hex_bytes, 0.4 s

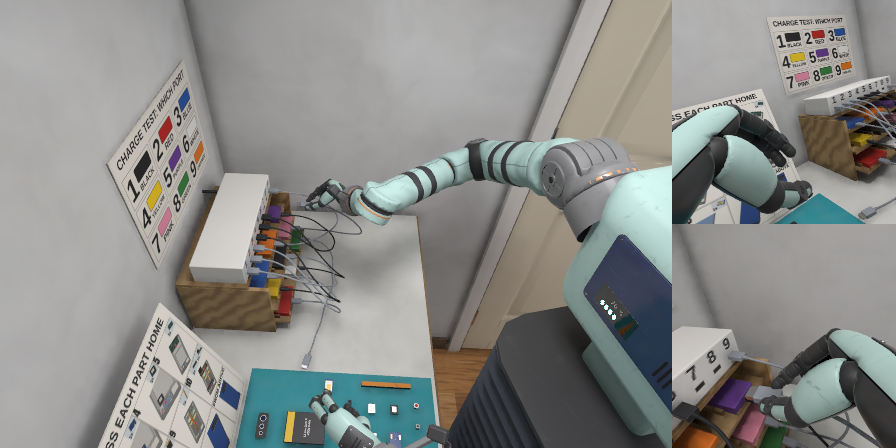R -58 659 722, -80 60 5, 6 0 100, 4, tips 14 27 105, 14 50 106, 6 38 53. L 4 667 265, -17 69 70, 84 47 -26, 26, tips 13 -20 104, 18 -58 105, 4 -58 105. Base. Camera 875, 0 71 70, 100 0 0

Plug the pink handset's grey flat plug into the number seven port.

8DE84AA237CB7F880AFFF800800800800800800800800800800800800800800800AD0800800800800800800800800800800800800
